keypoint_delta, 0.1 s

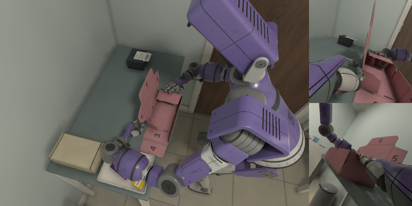R 112 947 693, -45 71 -55, -55 -70 -45, 29, tips 55 104 74, 27 143 97, 4 152 102, -19 144 99. L -54 893 433, 78 59 23, 19 12 -97, 0, tips 33 -78 94, 29 -110 122, 5 -40 64, -10 -38 59. Base. Camera 1670, 0 83 56, 100 1 0

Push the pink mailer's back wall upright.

R497506497507504502509513504t500500500i498493507m500498503r501486512 L504500498500502501500501501t500500500i501499499m500500500r500500500 B500500500
